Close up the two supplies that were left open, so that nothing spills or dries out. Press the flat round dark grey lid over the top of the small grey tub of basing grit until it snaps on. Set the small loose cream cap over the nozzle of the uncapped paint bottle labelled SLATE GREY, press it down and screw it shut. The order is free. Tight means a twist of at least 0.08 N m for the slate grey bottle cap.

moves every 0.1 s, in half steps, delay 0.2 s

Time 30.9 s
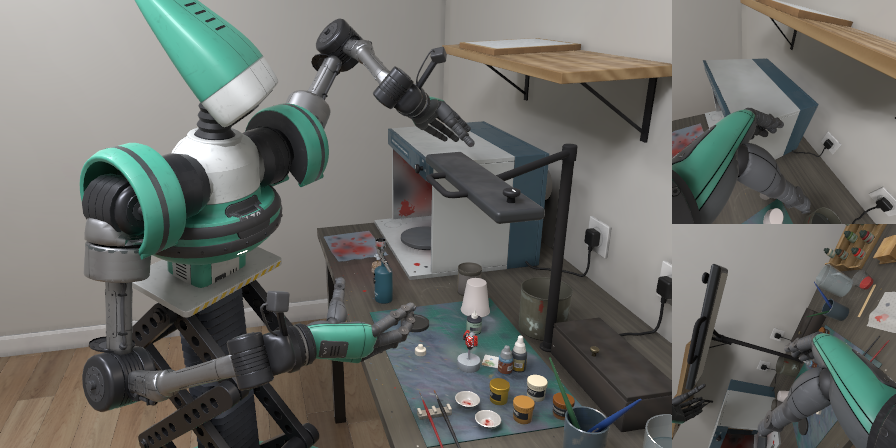C522 R512611451542485590589526463096t515488623i521606624m504606625r487607622l472604602e403649457 L569573558574567492489500401096t515512623i521394624m504394625r487393622l472396602e503530614

hold
R500494500e491490490 L500494500
R500480500e480470474 L498480502e492476499
R498460500e473448467 L496462501e488454498
R496448501e473434465 L495448503e486442498
R498440502e475430465 L498440502e486438498
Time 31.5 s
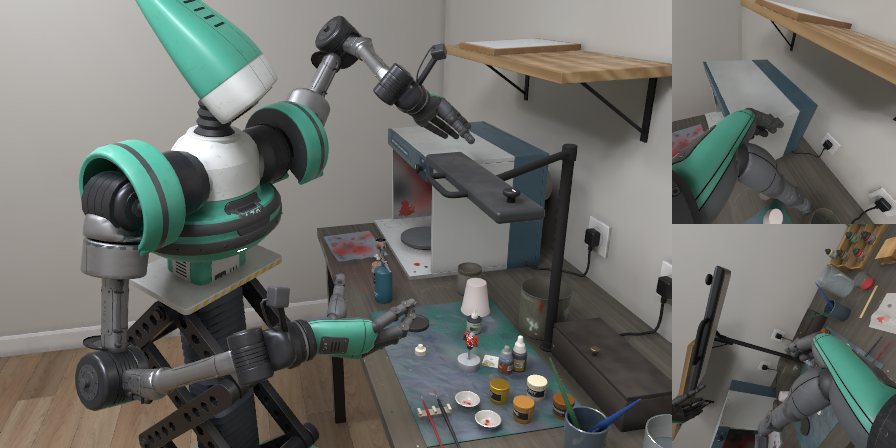C522 R512607451542485590589525463096t515488623i521606624m504606625r487607622l472604602e400644453 L568570558574567492489500401096t515512623i521394624m504394625r487393622l472396602e502525614

R500448500500500500500e482436475 L500448502e489442496
R500454498e487440484 L500454500498500500500e492446497
R500458498e488442488 L502458500e495446495
R500458500e488442490 L502458498500500500500e495444493
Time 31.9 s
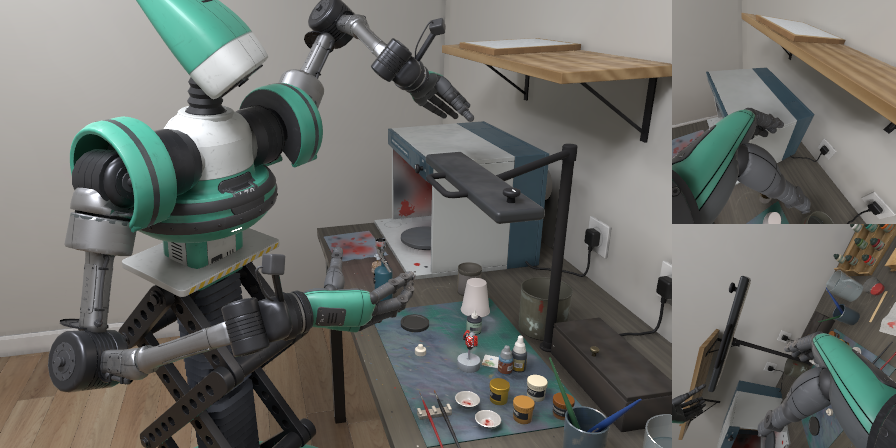C522 R512596451542485590589525463096t515488623i521606624m504606625r487607622l472604602e396630447 L568558558574567492489500401096t515512623i521394624m504394625r487393622l472396602e500514613

R500460500e490442488 L500460498e495446491
R500462498e490444488 L500462498e497448493
R502472498e489446492 L502472500e499450492
Re489462492 Le501466492
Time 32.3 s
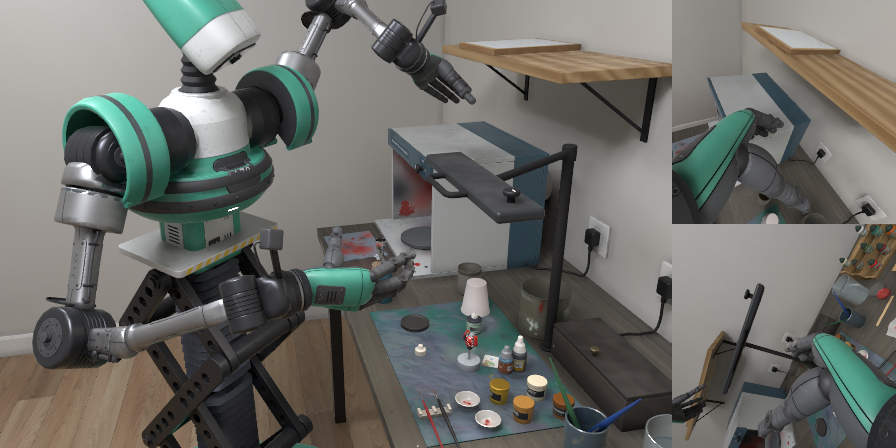C522 R512588451541485590589525463096t515488623i521606624m504606625r487607622l472604602e394618445 L568550558574567492489500401096t515512623i521394624m504394625r487393622l472396602e499502612

hold
hold
L500498498
hold
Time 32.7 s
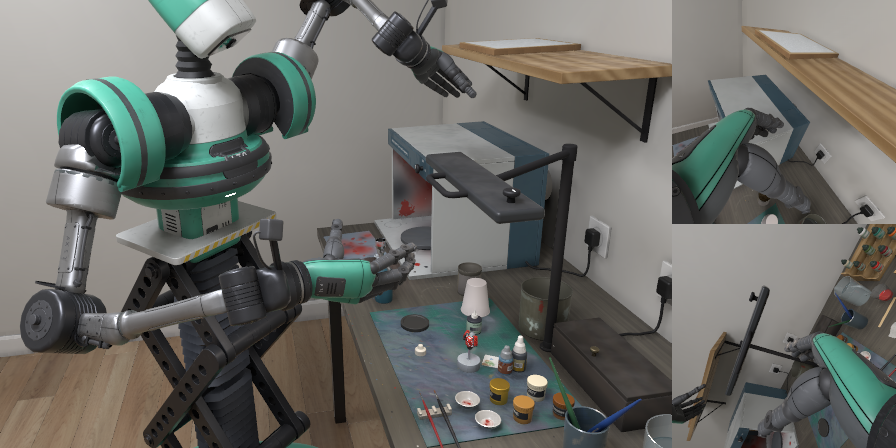C522 R512586451542485590589525463096t515488623i521606624m504606625r487607622l472604602e393613444 L569549558574567492489500401096t515512623i521394624m504394625r487393622l472396602e499498611

hold
Li499500500m500505500r500501500
Li497500500m500529496r500518501l500505503
Li495500500m501554477r501547490l503533506
Li495500500m502554460r502563461l507560489
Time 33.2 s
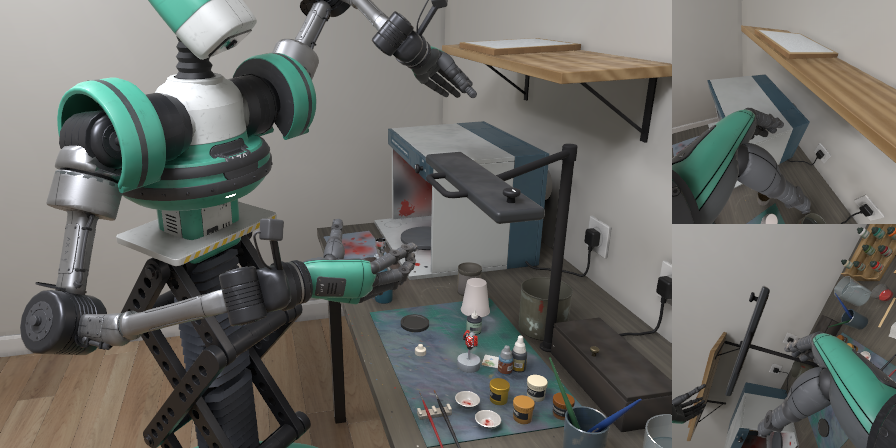C522 R512586451542485590589525463096t515488623i521606624m504606625r487607622l472604602e393614444 L569549558574567492489500401096t515512623i521394624m504397625r487394622l472396602e499498611

Lm502533455r502546449l507559460
Lm501511470r502520456l502532454
Lr501503479l501506468
Ll500499491
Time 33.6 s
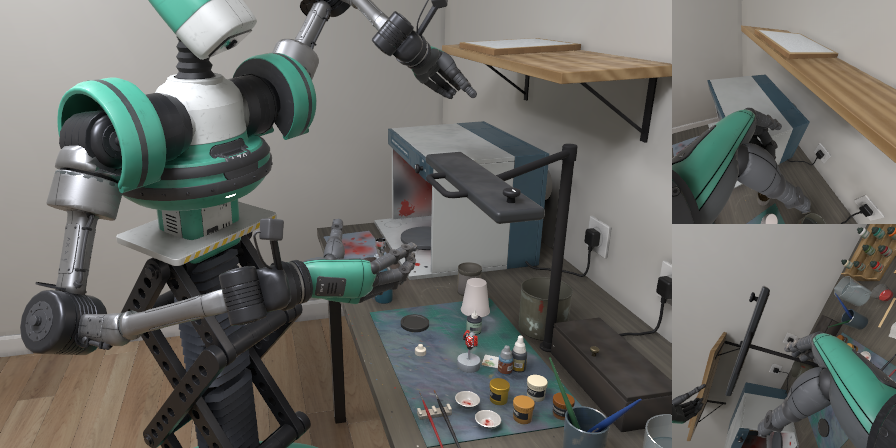C522 R512586451542485590589525463096t515488623i521606624m504606625r487607622l472604602e393614444 L569549558574567492489500401072t515512623i515395624m506456582r489459580l478461581e499498611

Lr500500497l501499496
Lm500500499
Ll501500498
Ll500500499
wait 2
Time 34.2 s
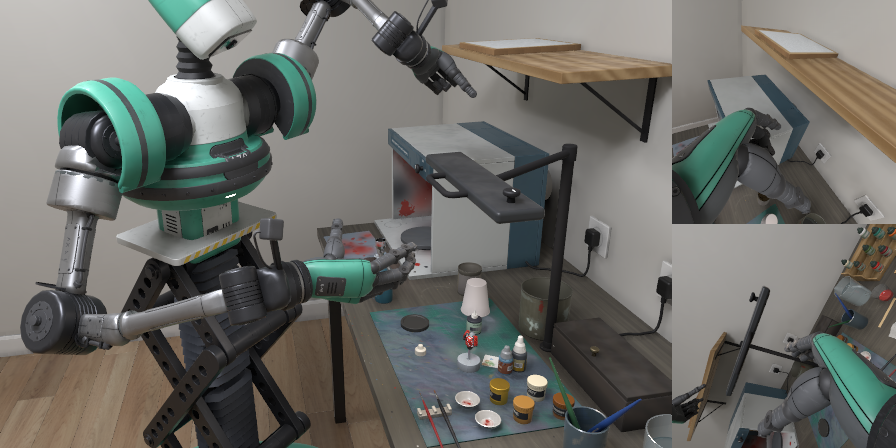C522 R512586451542485590589525463096t515488623i521606624m504606625r487607622l472604602e393614444 L569549558574567492489500401072t515512623i515395624m506456574r490460566l478461560e499498611

L500508498495496503500t500497501i500502501
L501518496486492508500i500505502
L499538492471486513500t500496501
L500554488457478517500t500497501i500507502
L500572486446472521500t500485503i500517503m500500498r500500498l501500498
L501580484439468526500t500495500i500503500m500501500r500500501l501500500
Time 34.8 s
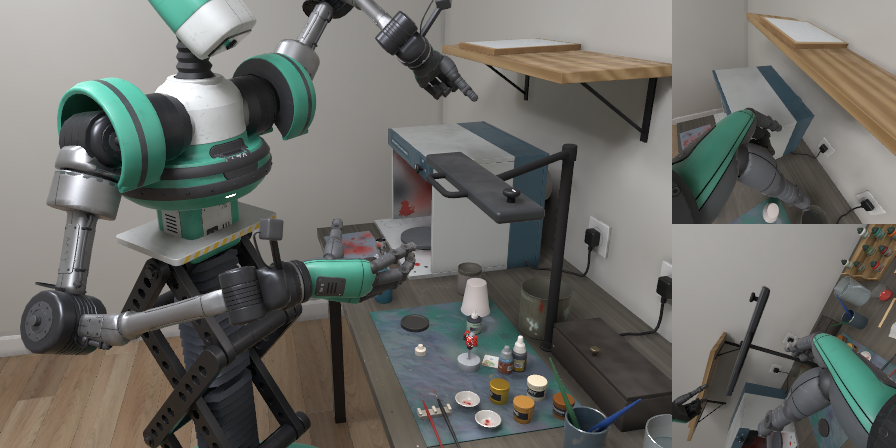C522 R512586451542485590589525463096t515488623i521606624m504606625r487607622l472604602e393614444 L568554556571570488497486401066t515509624i515399625m506456574r490460566l478461560e503502612

L499586482434466527500i500499499m500500501r500500501
L498584477434466527500t500504499m500500501r500500501l500500501
L496578475436464528500t500493501i500508501m500500498r500499498l500500499
L497570471438460528500t500497500i500502500m501500500r500499500l500500499
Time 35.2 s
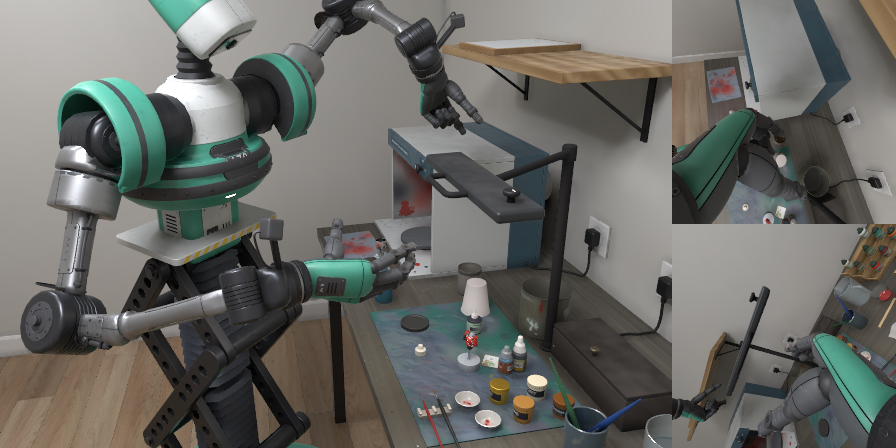C522 R512586451542485590589525463096t515488623i521606624m504606625r487607622l472604602e393613444 L568571552563572472524447418056t515502625i515405626m506457574r490460566l479461560e510515619

L496564465442456529500t500491501i500507501m500500498r500500498l500500498
L497558461444454529500t500489500i500509500m500500497r500500497l500500497
L495554459446454531500t500505499i500495499m500500501r500500501l500500501
L495552459446454531500
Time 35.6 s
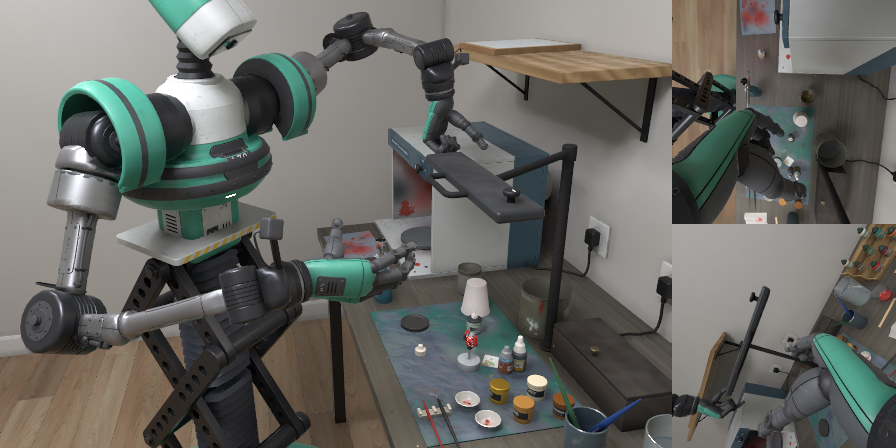C522 R512586451542485590589525463096t515488623i521606624m504606625r487607622l472604602e393613444 L568585546559569459555428458048t516496626i515410627m506456573r490460565l479461558e514531626

L495552457448452532500r500500502l500500502
L496552455448452532500r500500501l500500501
L498552455450450534500
L501550458452450534500
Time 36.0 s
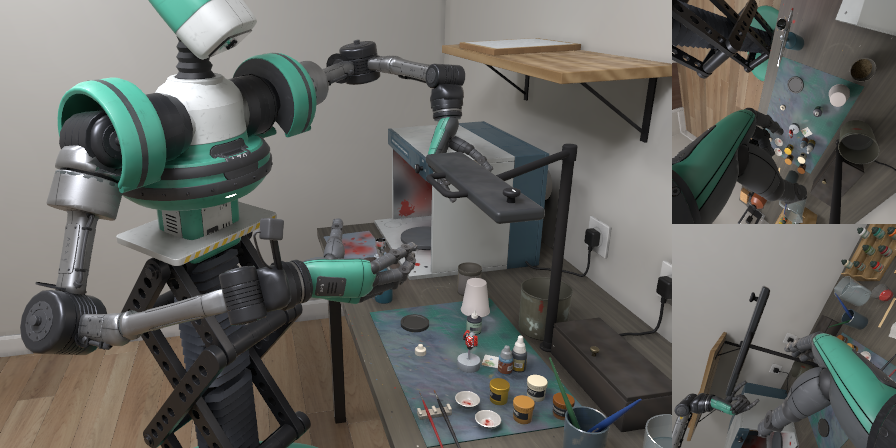C522 R512586451542485590589525463096t515488623i521606624m504606625r487607622l472604602e393613444 L567596537559566454577436508056t515502625i515404626m506457574r490460566l478461559e514543629

L501550458454448535500
L501550458455448535500
L499552457455448537500
L496554455455448537500
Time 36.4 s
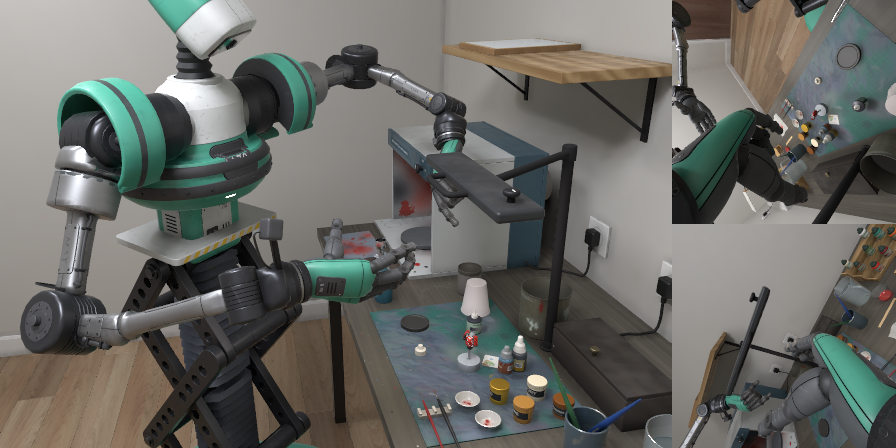C522 R512586451542485590589525463096t515488623i521606624m504606625r487607622l472604602e393613444 L568607529561564454577466554057t515502624i515404625m506456574r490460566l478461560e515546629

L492560454457446537500
L486562451457446537500
L480562448457446537500
L475560447457444535500
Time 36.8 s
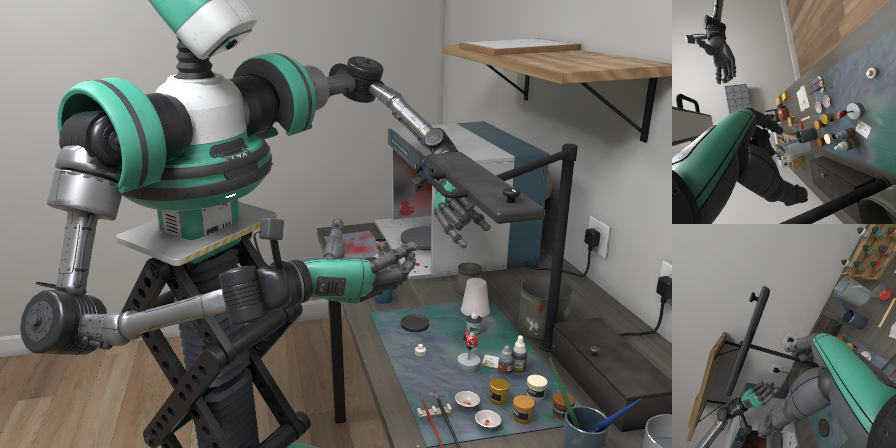C522 R512586451542485590589525463096t515488623i521606624m504606625r487607622l472604602e393613444 L567619520561566456554506584057t516502624i515404625m506456574r490460566l478461560e516557628

L466558448460442534500
L458552446460442534500
L451544445458440533500e443642468
L446534448458440531500e420648458
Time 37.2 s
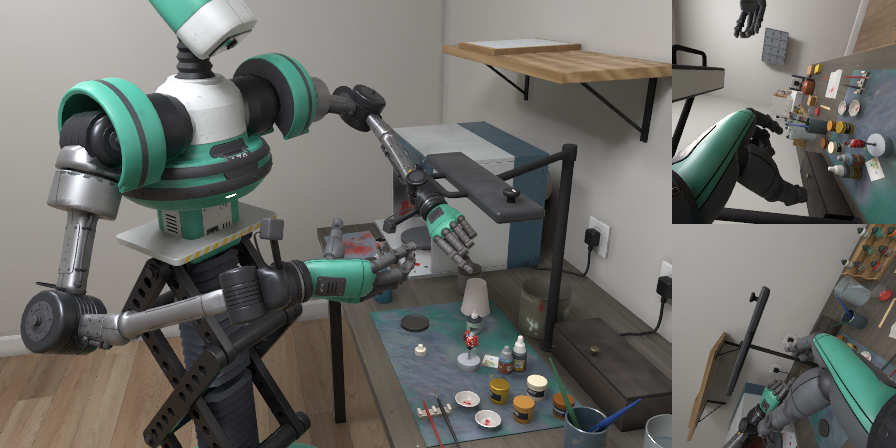C522 R512586451542485590589525463096t515488623i521606624m504606625r487607622l472604602e393613444 L561632509560569460513541590057t516502624i515404625m506456574r490460566l478461560e513579624

L445522456458438529500e405638447
L448510463459438527500
L452502474461438528500
L458498485461436526500
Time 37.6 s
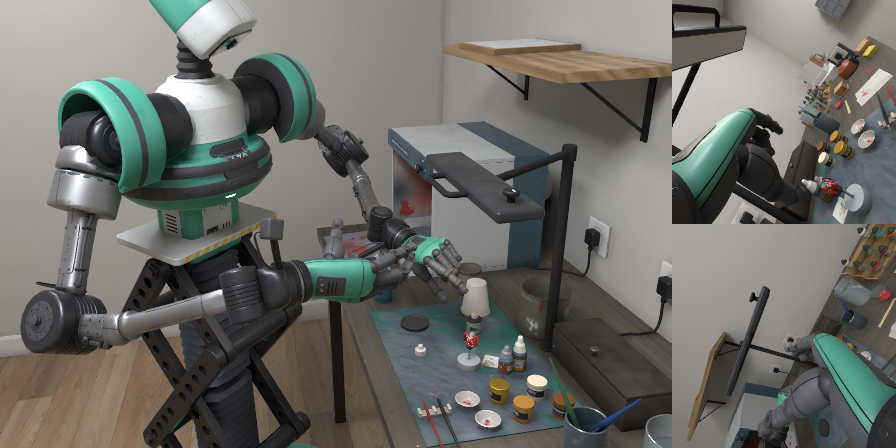C522 R512586451541485590589525463096t515488623i521606624m504606625r487607622l472604602e393614444 L550639499560571465466563570057t516502624i515404625m506456574r490460566l478461560e496607614

L465498500461436526500
L472502511459436524500e402546431
L478508525460436522500e416532435
R500500500 L482516533462434520500e421522438
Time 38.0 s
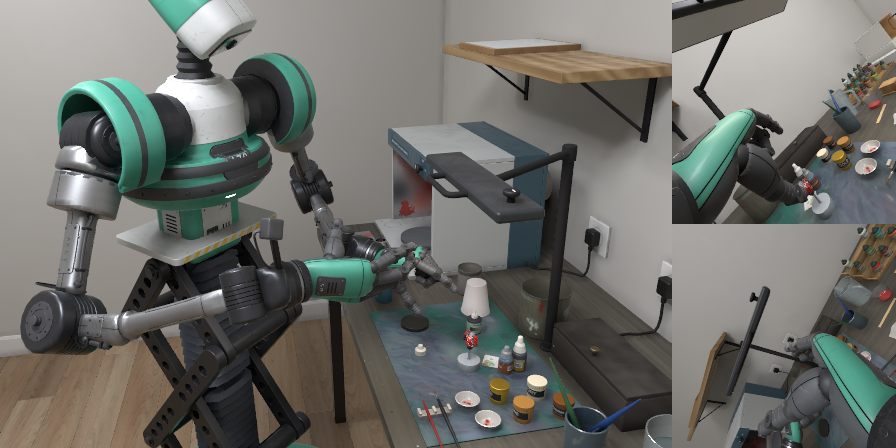C522 R512586451541485590589525463096t515488623i521606624m504606625r487607622l472604602e393614444 L541639497561574471432568527057t516502624i515404625m506456574r490460566l478461560e474621599

L482526544462434518500e444514448
L481534550463434516500e480508460
L480544555465434512500e509506473
L479548561466434508500e504506474
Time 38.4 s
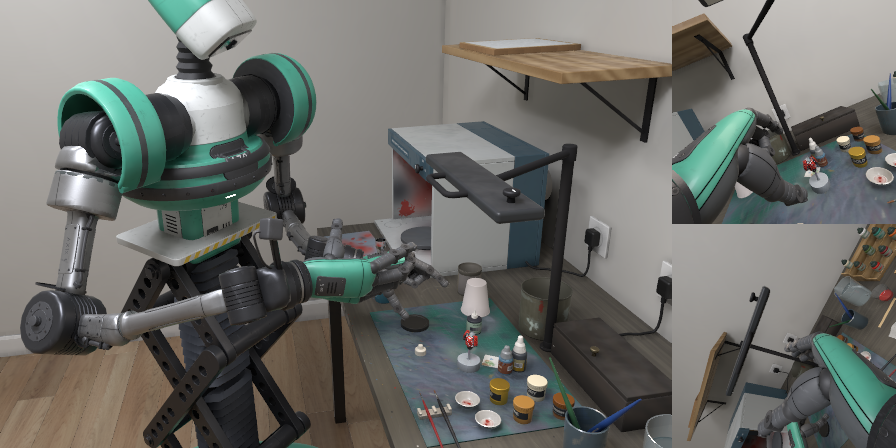C522 R512586451541485590589525463096t515488623i521606624m504606625r487607622l472604602e393614444 L537643505563574479423558475057t516502624i515404625m506456574r490460566l478461560e463624589

L474554567469434503500e478504474
L472556570474436500500e460502473
L471552564478444498500
L472544556482452497500
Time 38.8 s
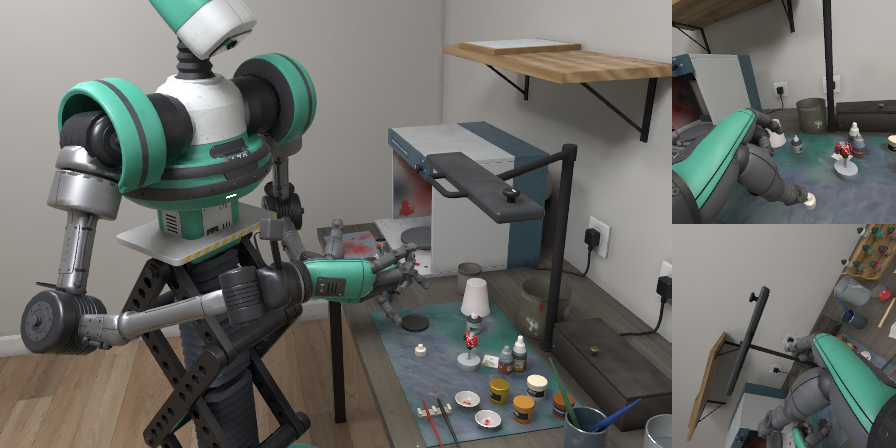C522 R512586451542485590589525463096t515488623i521606624m504606625r487607622l472604602e393614444 L532652518568573491443544430057t516502624i515404625m506456574r490460566l478461560e459625584

L479532541488466498500
L487520526494478499500
L496510513498490500500
hold
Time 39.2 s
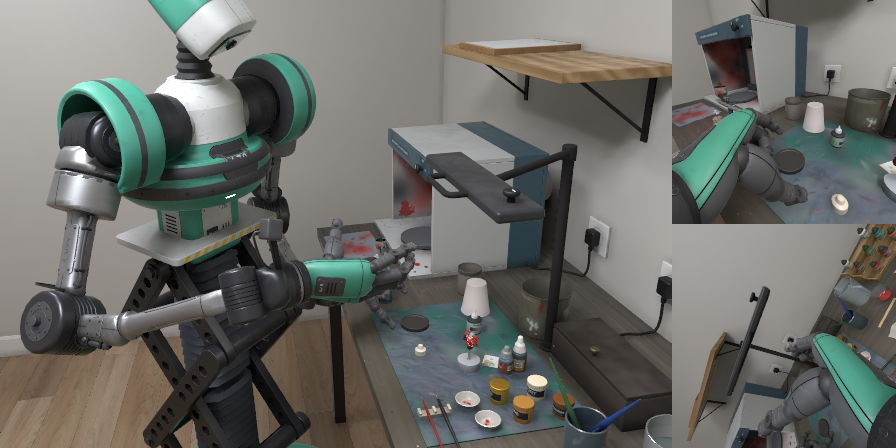C522 R512586451542485590589525463096t515488623i521606624m504606625r487607622l472604602e393614444 L527660529570571504468536412057t516502624i515404625m506456574r490460566l478461560e454624581

hold
hold
L504502503496496499500t500499500i500501500
L507506505492492501500
L514510511484484499500
